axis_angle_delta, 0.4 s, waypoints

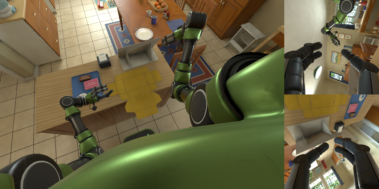R 609 -395 1270, 46 53 -72, -18 84 51, 12, tips 0 -15 145, 12 14 147, -12 14 147. L 447 60 1206, 0 -94 33, -1 -33 -94, 43, tips 0 31 145, 12 -30 147, -12 -30 147. Base. Head -22 66. Camera 101 -20 1798, 37 -15 -92, -37 -93 0

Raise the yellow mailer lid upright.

right position: -0.8 -0.4 0.3; rotation: 0.42 0.34 -0.84 0.7; thumb: 0.0 -0.1 0.0; index: 0.0 0.0 0.0; middle: 0.0 0.0 0.0
left position: -0.8 -0.3 0.3; rotation: 0.70 0.71 0.03 0.2; thumb: 0.0 0.0 0.0; index: 0.0 0.0 0.0; middle: 0.0 0.0 0.0
base: -2.9 -0.9 -0.9
head: -0.1 0.0
